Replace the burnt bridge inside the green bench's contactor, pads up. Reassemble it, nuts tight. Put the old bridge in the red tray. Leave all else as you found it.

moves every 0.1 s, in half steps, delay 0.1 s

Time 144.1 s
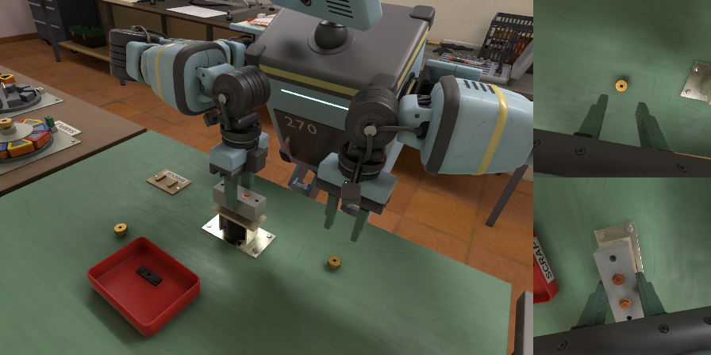C535 R491607374499600498554502584036e431554426 L535604355499600500418499557039e611546339

R500506500
R500504500
R498506500
R498506500
R500506500
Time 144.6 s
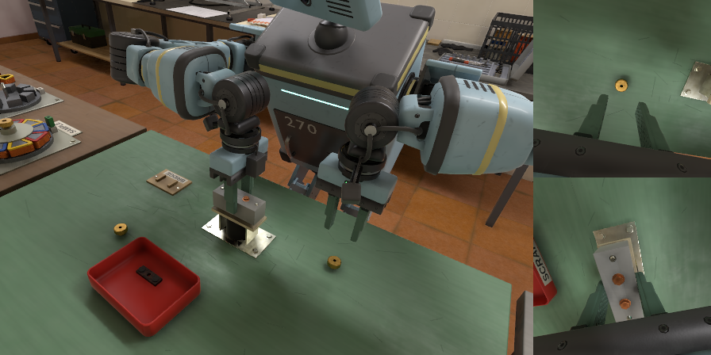C535 R491609374500600498554502584036e431556426 L535604355499600500418499557039e611546339

R500506502
R500506502
R498506500
hold
hold
hold
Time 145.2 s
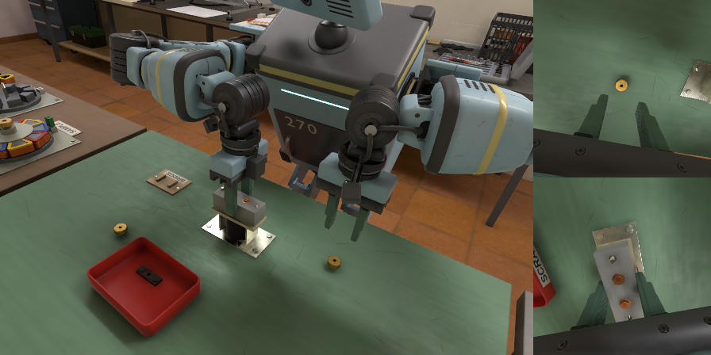C535 R491610374500600498554502584036e431556426 L535604355499600500418499557039e611546339

R498504502
hold
R500506502
R500506500
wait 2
R498504498
hold
R496506499
R498506502
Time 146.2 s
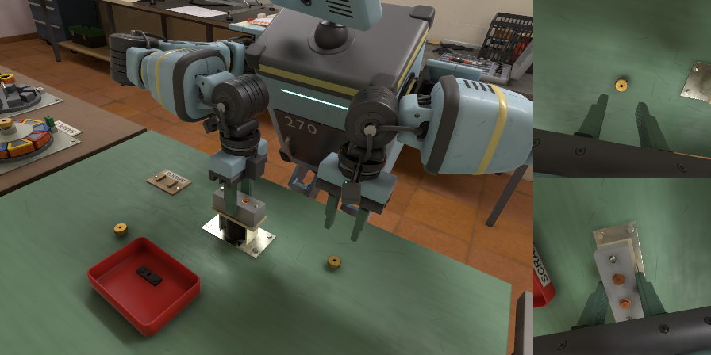C535 R491610374500600498554502584036e431556426 L535604355499600500418499557039e611546339

hold
R497506504
R497506506
R497506508
R499506508
R499506508
R501506508
R501506506
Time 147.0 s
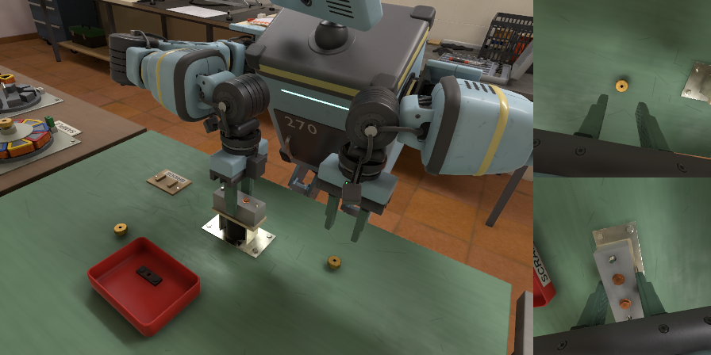C535 R491610374500600498554502584036e431556426 L535605355499600500418499557039e611546338

R501506504
R502506500
R502506498502498500500
R501506496
R501504496500498502500
R498504498
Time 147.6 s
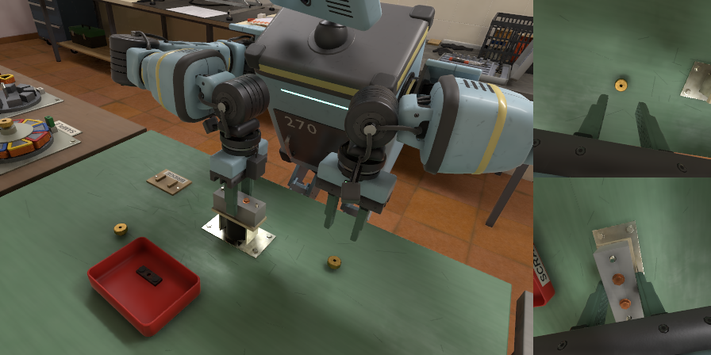C535 R491610374500600499553501585036e431556426 L535604355499600500418499557039e611546339

hold
R500506498
R501506496
R499506494
R499506492
hold
R499504490
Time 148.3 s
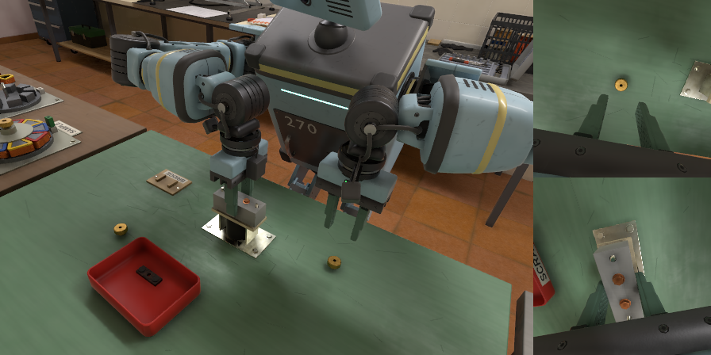C535 R491610374500600499553501585036e431557426 L535604355499600500418499557039e611546339

R498504486
R498506488
R497506494500500500500
R498504500500502500500
R497502504500508498500
R499500506500510498500
